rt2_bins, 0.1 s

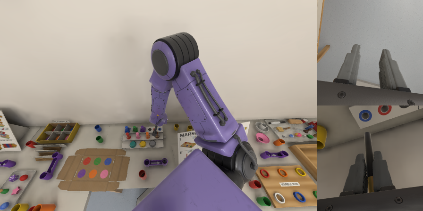R 433 -314 143, 34 -35 -87, 72 70 -1, 15. L 267 538 160, 0 0 -100, -90 44 0, 33. Base. Head -38 48. Camera 112 -49 766, 53 -41 -74, -62 -79 0

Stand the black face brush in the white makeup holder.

0 133 140 123 128 128 133 254 128 128 128 128 128 128 166 128 128 128 128 128
